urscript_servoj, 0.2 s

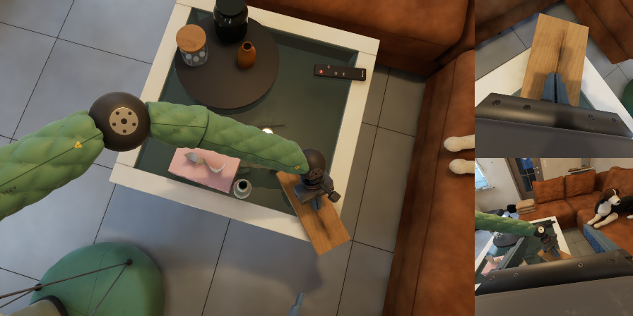R joints 59 63 -71 123 12 -23 -121, 784 -189 864, 78 59 -19, 61 -79 8, 110. L joints 78 13 -116 52 -38 45 -82, 953 -39 506, -3 -60 -80, -100 5 0, 2. Torso joints 502. Camera 717 63 1481, 9 16 -98, 88 -48 0
servoj([1.0290, 1.1038, -1.2315, 2.1439, 0.2116, -0.3977, -2.1200]) # right
rq_move(0) # right
servoj([1.3634, 0.2278, -2.0309, 0.8999, -0.6550, 0.7803, -1.4239]) # left
rq_move(250) # left
set_torso([0.502])

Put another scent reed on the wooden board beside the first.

servoj([1.0283, 1.1040, -1.2312, 2.1434, 0.2113, -0.3967, -2.1197]) # right
servoj([1.3617, 0.2274, -2.0313, 0.8995, -0.6562, 0.7778, -1.4228]) # left
rq_move(255) # left
